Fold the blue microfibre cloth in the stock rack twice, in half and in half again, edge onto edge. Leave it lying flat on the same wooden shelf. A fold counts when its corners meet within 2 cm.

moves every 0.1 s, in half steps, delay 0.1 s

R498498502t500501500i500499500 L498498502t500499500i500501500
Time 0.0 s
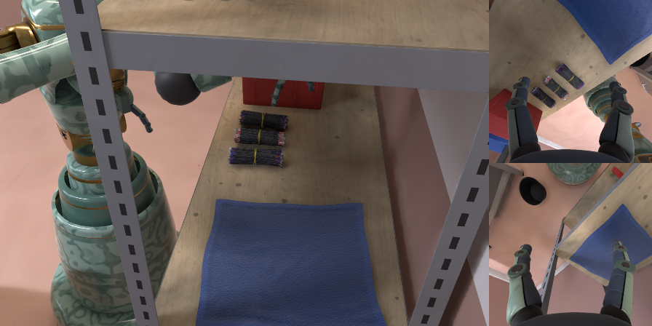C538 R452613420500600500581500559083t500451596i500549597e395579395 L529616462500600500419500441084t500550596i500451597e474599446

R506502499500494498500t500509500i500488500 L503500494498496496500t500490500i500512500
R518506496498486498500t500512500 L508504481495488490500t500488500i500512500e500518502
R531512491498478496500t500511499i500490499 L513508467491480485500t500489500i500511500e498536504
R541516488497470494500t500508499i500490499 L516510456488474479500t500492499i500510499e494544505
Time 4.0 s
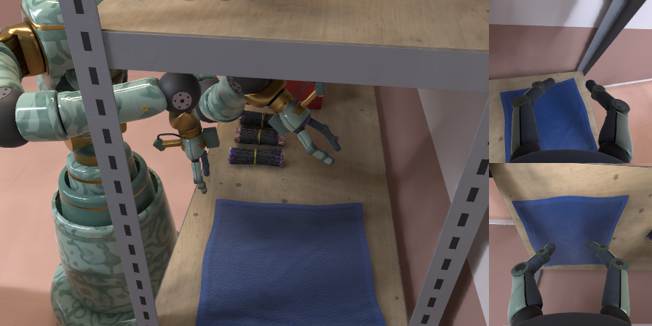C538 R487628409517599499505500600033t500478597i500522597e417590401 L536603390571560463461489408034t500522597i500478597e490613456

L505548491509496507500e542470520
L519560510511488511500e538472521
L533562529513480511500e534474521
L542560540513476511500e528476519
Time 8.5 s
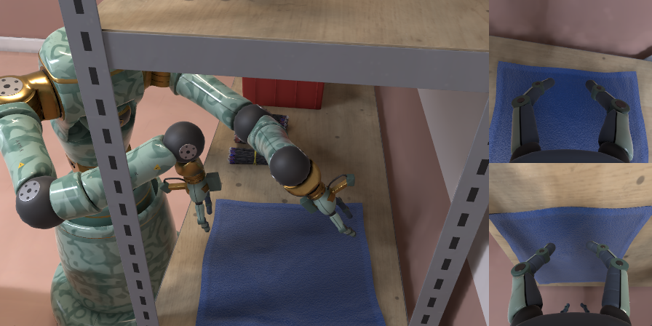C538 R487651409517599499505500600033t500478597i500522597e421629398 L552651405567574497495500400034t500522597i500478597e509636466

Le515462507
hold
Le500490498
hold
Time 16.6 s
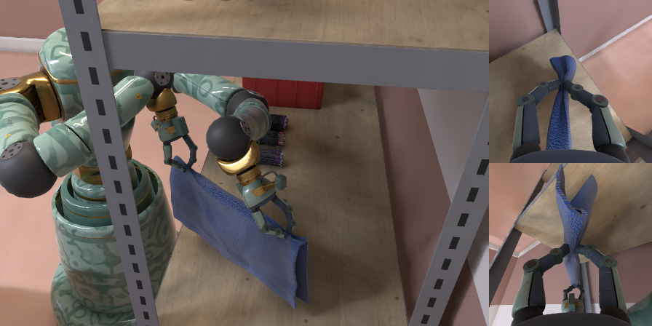C538 R477632423527592473571500571000t500495593i500507593e420611397 L519632380547574452429500429001t500497594i500486594e506623459

hold
hold
hold
hold
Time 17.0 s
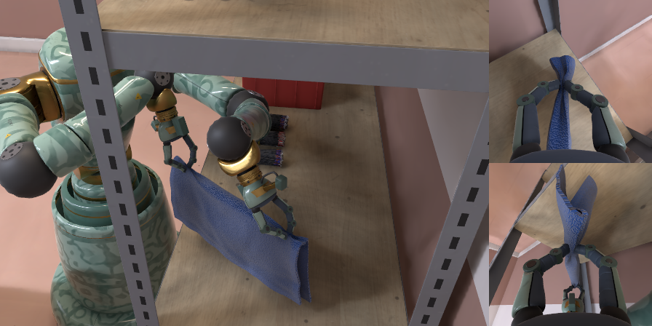C538 R477632423527592473571500571000t500495593i500507593e420611397 L519632380547574452429500429001t500497594i500486594e506623459

hold
hold
hold
hold
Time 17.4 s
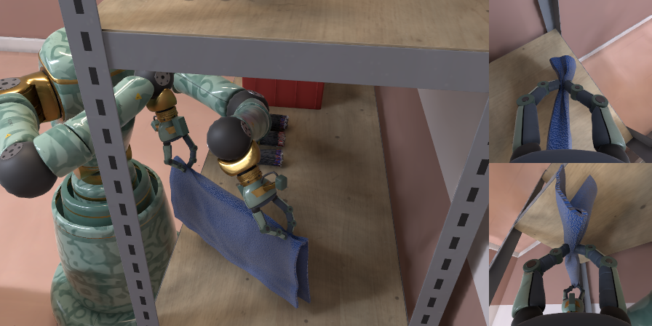C538 R477632423527592473571500571000t500495593i500507593e420611397 L519632380547574452429500429001t500497594i500486594e506623459

hold
hold
hold
hold
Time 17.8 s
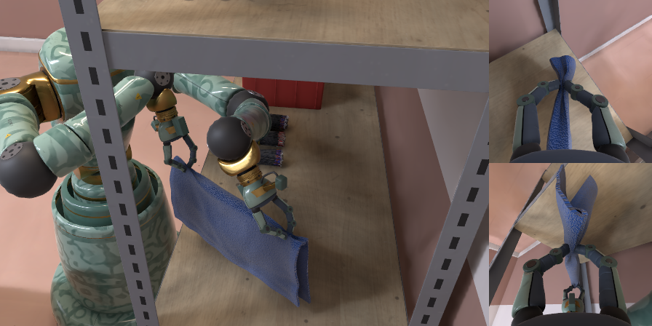C538 R477632423527592473571500571000t500495593i500507593e420611397 L519632380547574452429500429001t500497594i500486594e506623459

hold
hold
R503522508e500502500 L505522508
R509548515e502496502 L511546515
R522558524e515494509 L523558526502500502500
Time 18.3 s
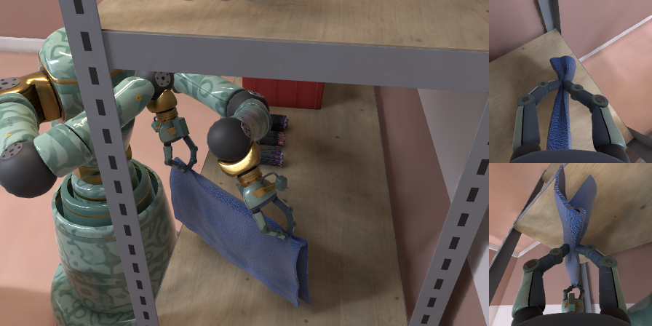C538 R478636424527592473571500571000t500495593i500507593e420610397 L520636381548574453429500429001t500497594i500486594e507626461

R533554535e534504519 L533554535
R545538546e553514531 L545538546502502502500
R551522555 L551522555502502504500
R556512557 L556512557
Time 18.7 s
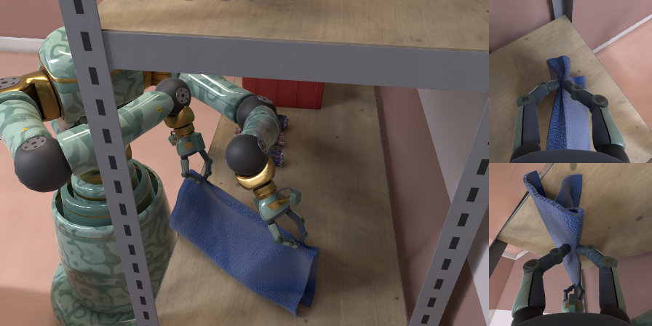C538 R485646431527592473571500571000t500495593i500507593e427611401 L526646387547575453429500430001t500497594i500486594e512631468

R554512557 L554510557502500502500
R551522555 L551522555
R549534552 L549534550502500502500
R542546544 L542546544502500502500
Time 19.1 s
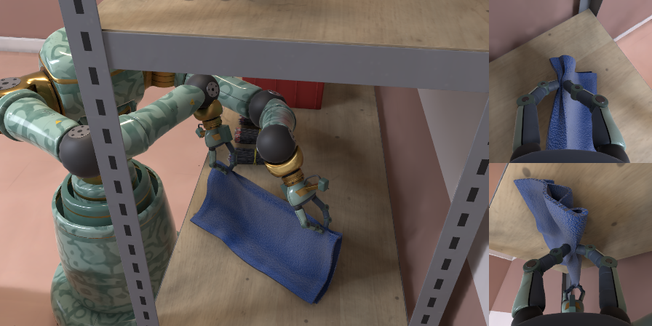C538 R497650443526592473571501571000t500495593i500507593e440613412 L539650400545577454429500430001t500497594i500486594e518634480

R536554539 L538554539502500502500e508516539
R533554535 L533554535
R529550531 L529550531502500502500
R520538524 L520538524
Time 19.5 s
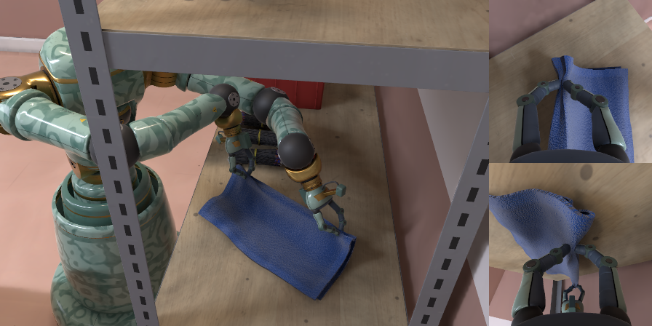C538 R506661452526592473571501571001t500495593i500507593e448619422 L548661408544578456429500430001t500497594i500486594e520638489

R513524515 L514524517
R505512508 L505512510
hold
R498498500
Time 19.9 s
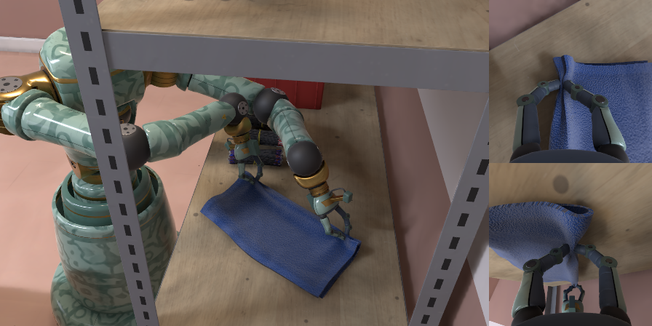C538 R510667456527592473571501571001t500495593i500507593e450623427 L551668412543579456429500429001t500497594i500486594e520640493

L498496500
R496494498 L496492498
R485474489 L485472489
R474450476 L474450476
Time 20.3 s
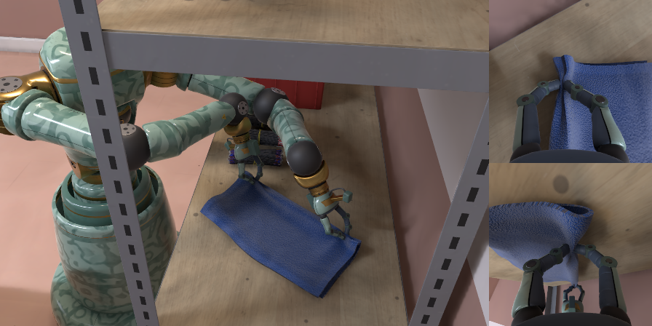C538 R510667456527593473571500571001t500495593i500507593e450623427 L551667412543579456429500429001t500497594i500486594e520640493

R465436469 L465436469498500498500
R461430466 L463430465498500496500
R456432462 L458430462e494470452
R454436456 L452436456498500498500e489468449
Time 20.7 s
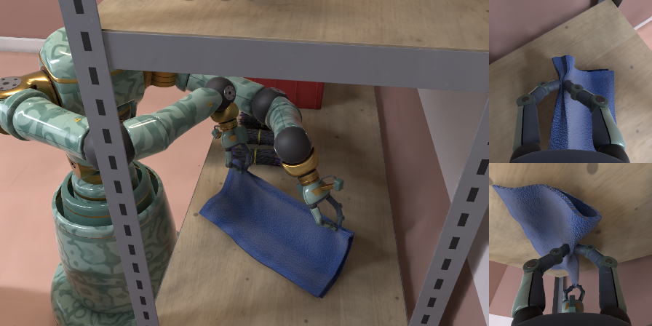C538 R502653449527592473571500571001t500495593i500507593e446616419 L544653405544578455429500429001t500497594i500486594e519636486

R449442453 L449442453
R447448451 L447448451498500498500
R443456447 L443456447498502496500
R441462445e435468452 L441462445
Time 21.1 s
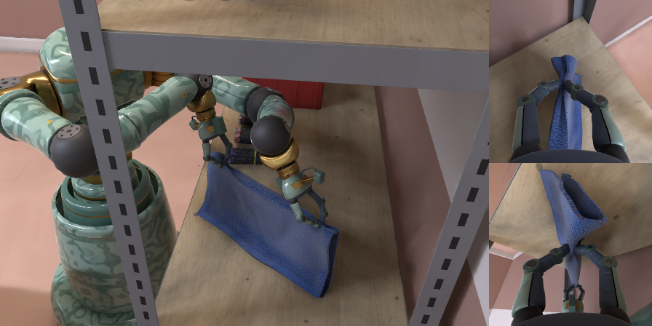C538 R492641438527592473571500571001t500495593i500507593e436611408 L533641394545577454429500429001t500497594i500486594e516630475

R440468443e432466456 L439466446498500498500
R443474447 L441472447496500496500
R452480456 L452480456
R465484467 L465484469
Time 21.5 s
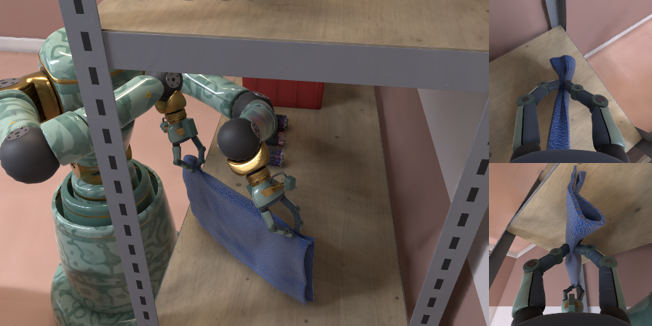C538 R479635426527592473571500571001t500495593i500507593e422605399 L521635382547575453429500430001t500497594i500486594e508626462

R482492484 L483492486
R494496497 L494496497
hold
hold
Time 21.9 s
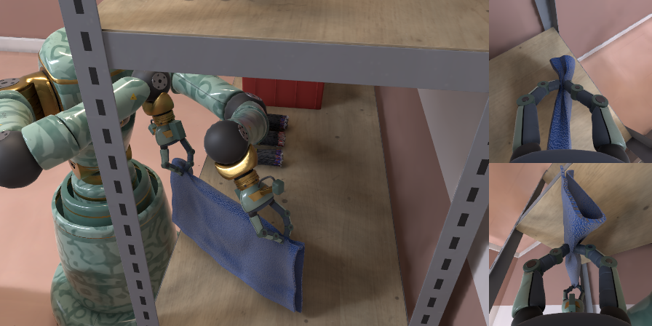C538 R476634422527592473571500571001t500495593i500507593e416605396 L517633379547574452429500430001t500497594i500486594e505624458

hold
hold
hold
hold
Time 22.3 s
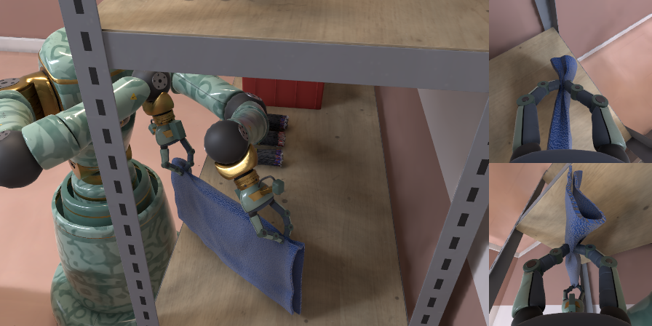C538 R476634422527592473571500571001t500495593i500507593e416605396 L518633379547574452429500430001t500497594i500486594e505624458

hold
hold
hold
hold
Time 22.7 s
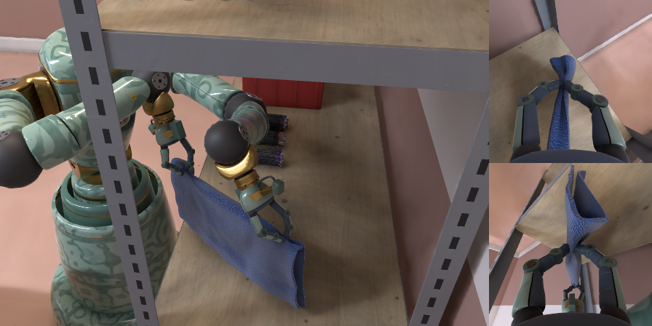C538 R476634422527592473571500571001t500495593i500507593e416605396 L518634379547574452429500430001t500497594i500486594e505624458

hold
hold
hold
hold
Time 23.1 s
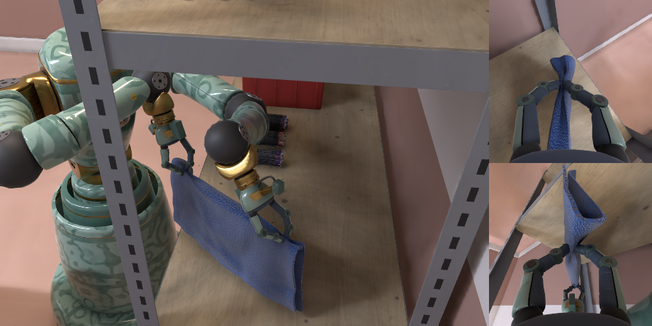C538 R476634422527592473571500571001t500495593i500507593e416605396 L518634379547574452429500430001t500497594i500486594e505624458

hold
hold
R507518509 L507518511
R518536520 L518536520
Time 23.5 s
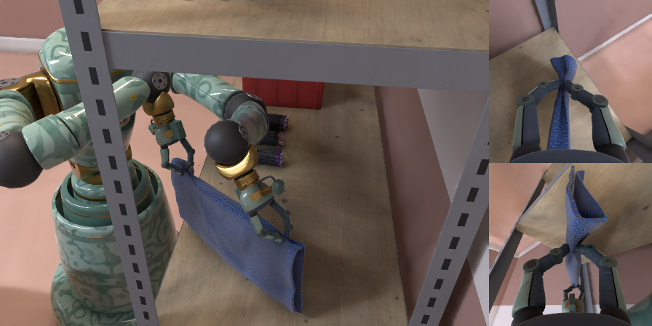C538 R476634423527592473571500571001t500495593i500507593e416605396 L518634379547574452429500430001t500497594i500486594e505624458

R531536533 L531536531e525520532
R540528542 L540528542502500502500
R545522548 L545520548
R545516548 L545516548502500502500
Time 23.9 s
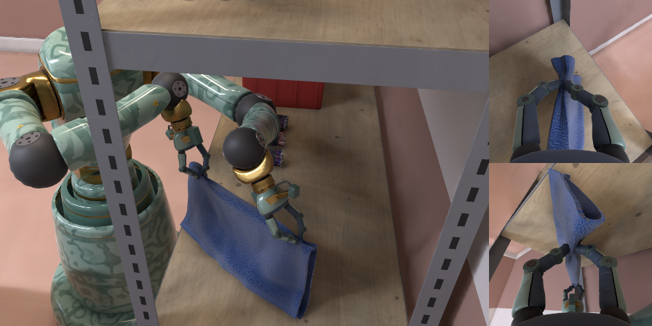C538 R484642430527593473571501571001t500495593i500507593e424608399 L525642386546575453429500430001t500497594i500486594e510628465

R545514548 L545516548502500502500
R545518548 L545516548502500502500
R545522546 L545522546502500502500
R542528544 L542528544
